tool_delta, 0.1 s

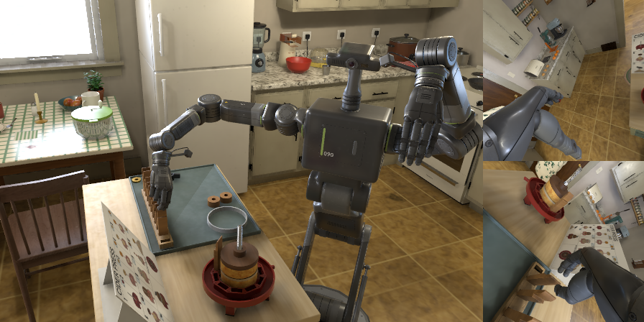R -265 839 1268, -25 96 -10, 36 0 -93, 22, tips 15 28 125, 23 66 126, 6 65 125, -10 40 66, -22 39 60. L 388 409 871, 0 100 0, 40 0 92, 96, tips 15 12 123, 21 -106 124, 4 -106 125, -13 -107 122, -28 -104 102. Base. Camera 999, 1 46 89, 100 -3 0

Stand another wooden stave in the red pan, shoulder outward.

R501501504500500500499t500502500i500498500m500499500r500500500l501500500 L500500500500500500500 B500500500
